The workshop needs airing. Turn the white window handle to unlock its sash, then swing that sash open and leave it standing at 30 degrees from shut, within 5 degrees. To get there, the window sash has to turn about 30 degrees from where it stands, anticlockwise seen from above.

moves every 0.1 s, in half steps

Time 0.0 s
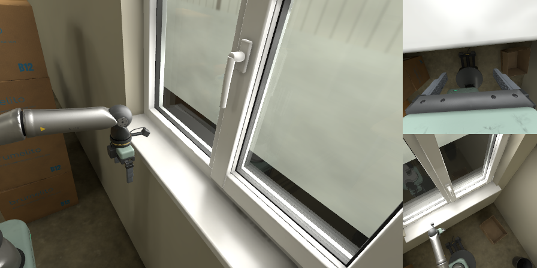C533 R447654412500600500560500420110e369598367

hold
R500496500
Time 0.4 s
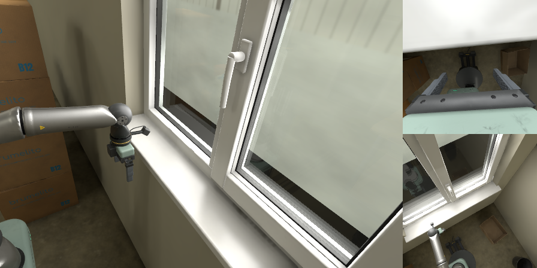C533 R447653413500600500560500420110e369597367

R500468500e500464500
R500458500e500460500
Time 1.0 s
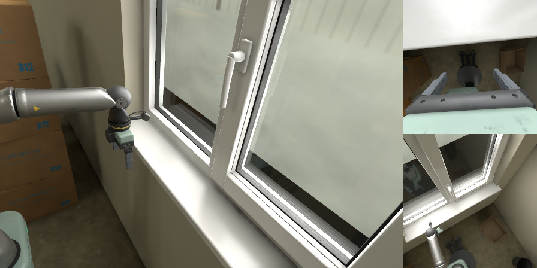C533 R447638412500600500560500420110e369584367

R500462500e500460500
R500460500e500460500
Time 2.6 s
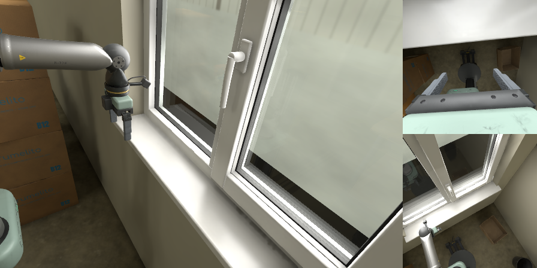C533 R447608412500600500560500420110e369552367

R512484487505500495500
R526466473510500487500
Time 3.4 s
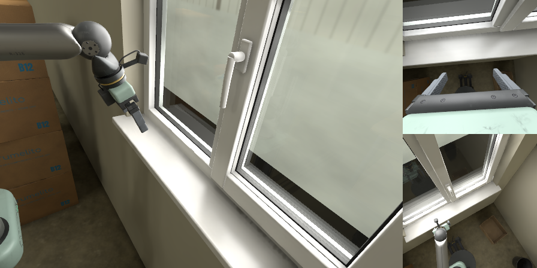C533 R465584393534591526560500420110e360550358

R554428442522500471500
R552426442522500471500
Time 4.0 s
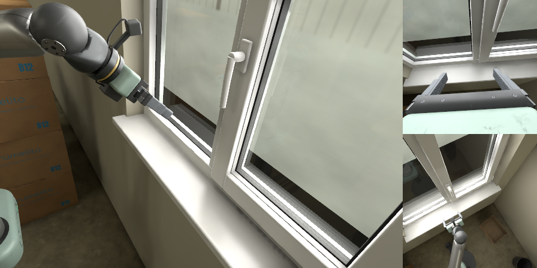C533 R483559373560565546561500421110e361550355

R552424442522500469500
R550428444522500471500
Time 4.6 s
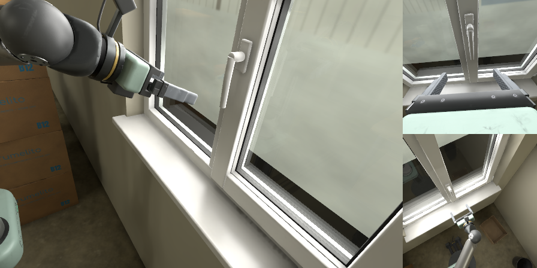C533 R493544361572543555560500420110e370551353

R500498502
hold
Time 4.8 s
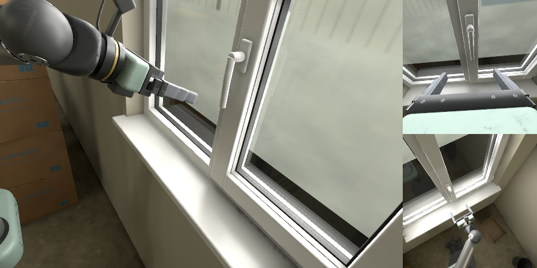C533 R493543361572542555560500420110e370551353

R504502502500500500460
R518508514500500500460
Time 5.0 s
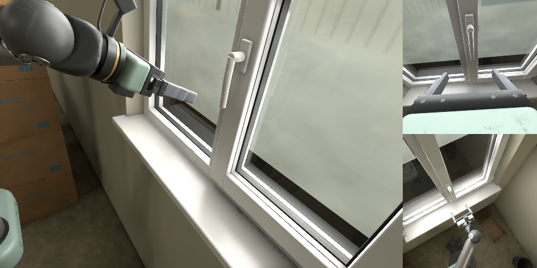C533 R494543361572542555560500420089e371551353

R539514527500500500460
R561522542500500500477
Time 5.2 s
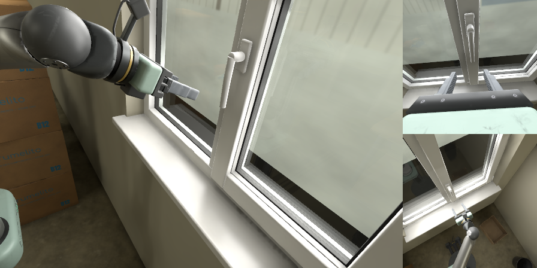C533 R499545365572542555561500420051e374552354

R578528550
R586532555
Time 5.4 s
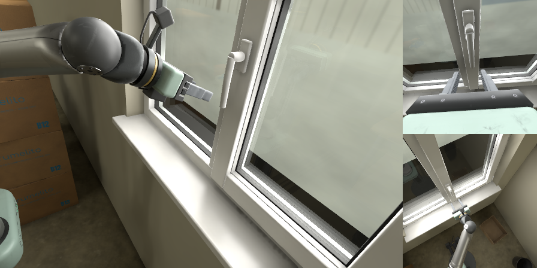C533 R506548369572542555560500420050e381554355

R584530555
R569524547
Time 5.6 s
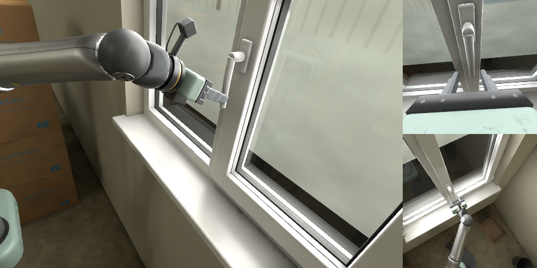C533 R518552377572543555561500420050e390558357

R554518537
R535512525
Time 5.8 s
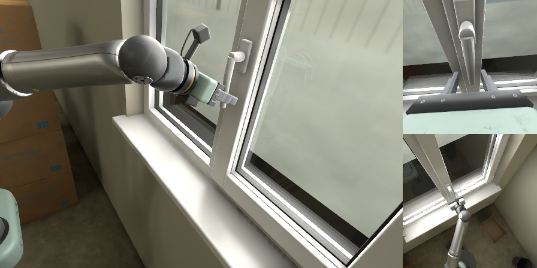C533 R523554381572543555561500420050e396561359

R522508515
R509502505
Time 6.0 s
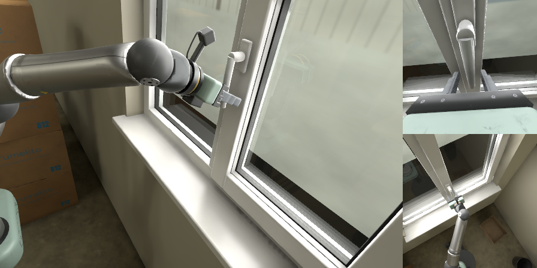C533 R525555382572542555560500420050e398563359

hold
hold
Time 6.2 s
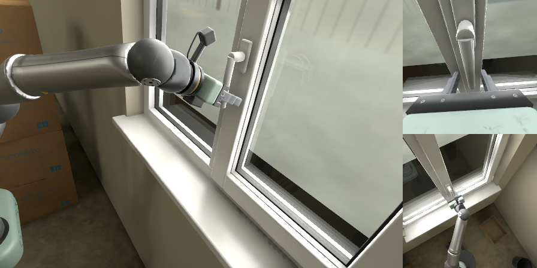C533 R525554382572542555560500420050e399563359

R500500500500500500460
R500500500500500500460
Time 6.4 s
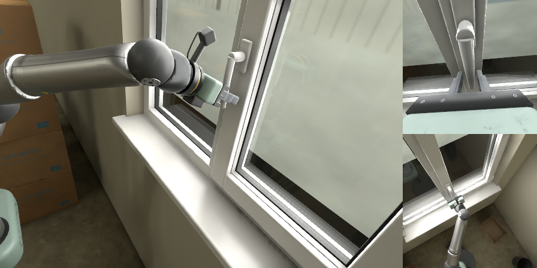C533 R525554382572542555560500420032e399563359

R500500500500500500468
hold
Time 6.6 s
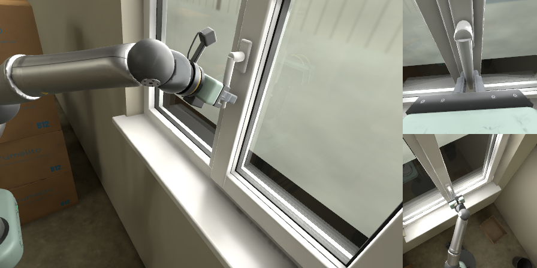C533 R525554381572542555560500420016e399563359

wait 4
R504500497493500495500
R512498487485500490500
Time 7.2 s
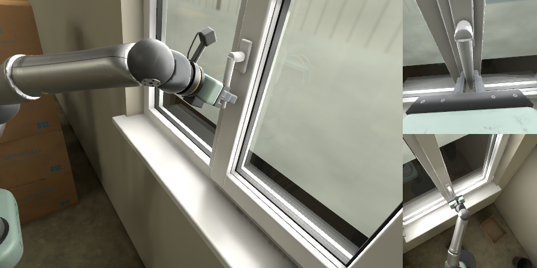C533 R525554381573542554560499420016e399563359

R522494473476500483500
R534490458467500476500
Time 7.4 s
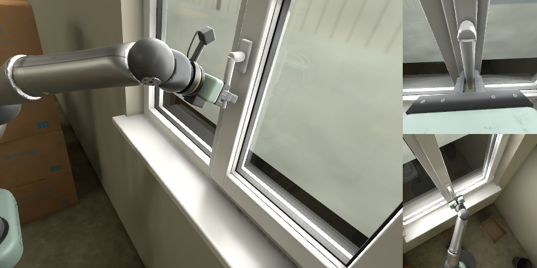C533 R525554381573542554561495421017e400564359

R539484451463502471500
R536480452465504471500
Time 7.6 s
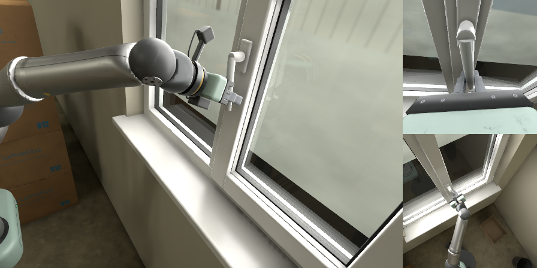C533 R528554377577542549561476424017e401564358

R534474454467506472500
R534470456469506472500
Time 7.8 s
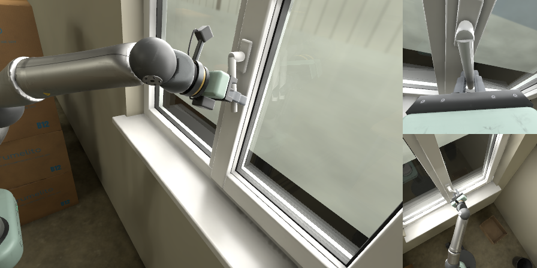C533 R531553374580541543558462428017e401565358

R531466460469504472500
R529464461471504472500
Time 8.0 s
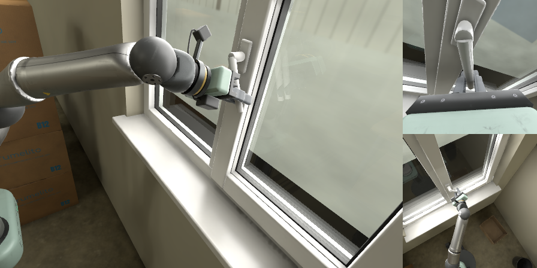C533 R533551371584538539554449433016e401565358

R527460465471504472500
R524456467471504472500
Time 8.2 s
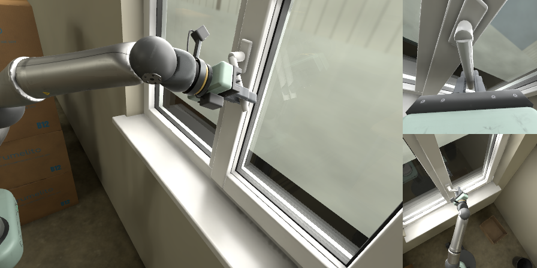C533 R534549369587535535549437440016e401565358

R522454469473504472500
R520452472473504472500
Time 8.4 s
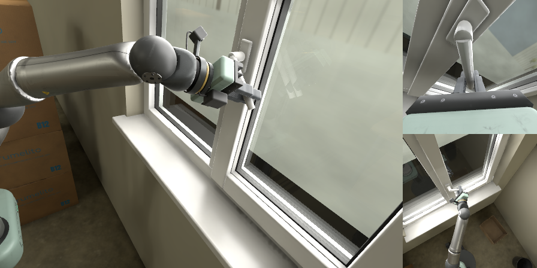C533 R536547367590531531544427448016e401565358

R517448474474502470500
R517446478474502470500
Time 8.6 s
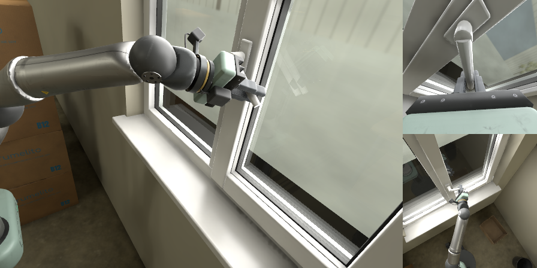C533 R537544365592527528537418457016e401564358

R515444480474502470500
R512442483474502470500
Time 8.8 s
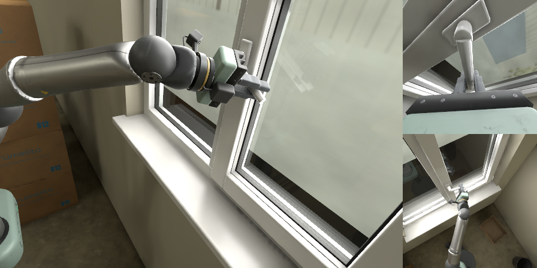C533 R539541364594521525529410466016e401564358

R510442487473502472500
R507440489473502472500
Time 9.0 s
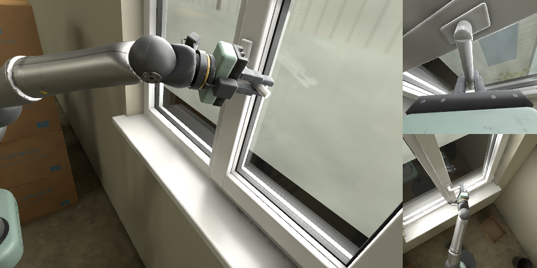C533 R539538363596516523521405477016e400564358

R505438493474500470500
R502438496474500470500
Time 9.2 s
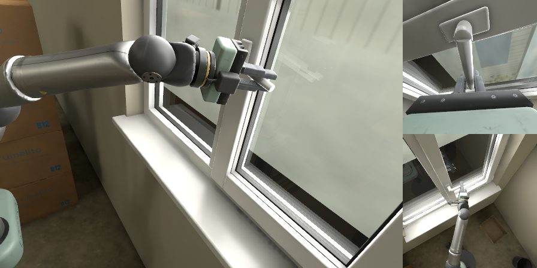C533 R540535362597512522515402485016e400564357

R500444498479500475500
R498452500486500482500
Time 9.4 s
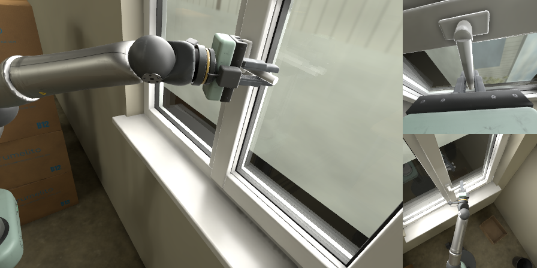C533 R540531362598505521506400497016e399563356

R493462495494498487500
R483472488497494492500e491494489
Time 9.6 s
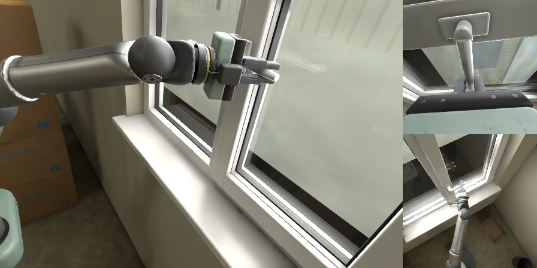C533 R540530362598503521503400500016e399563356

R467482472499486492500e477486473
R451490455501480494500
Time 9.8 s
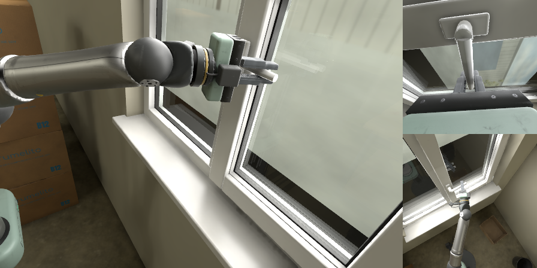C533 R538530360597502526502400500017e397562353

R443492440499476496500
R444492436499474496500
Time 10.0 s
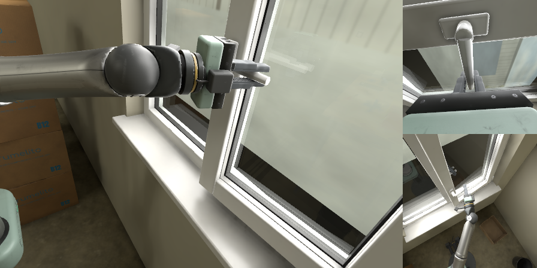C533 R532530354593501536501400499016e393560348

R448492431498474498500
R451492429498474498500
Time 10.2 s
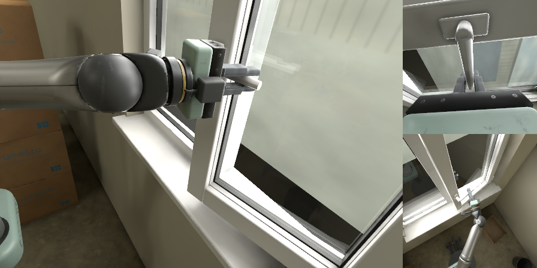C533 R526530346589501546501400499016e391560342

R455492428498474498500
R461492426498476498500
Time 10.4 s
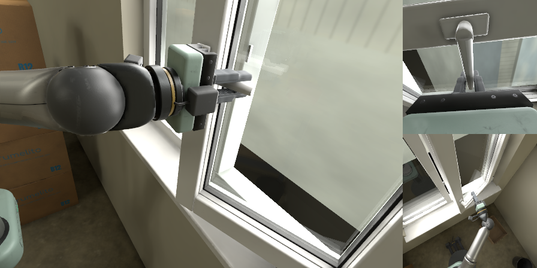C533 R521530339583501555501400499016e393562337

R470492436498480498500
R478492449498484498500
